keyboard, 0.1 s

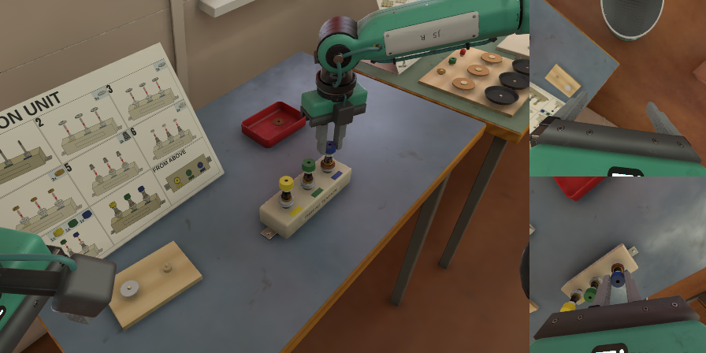R 111 525 637, 0 100 0, 93 0 37, 25. L -188 330 123, 0 100 0, -24 0 -97, 110. Base. Camera 636, -2 69 72, 100 3 0

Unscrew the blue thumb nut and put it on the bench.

R> f1 q12 x10
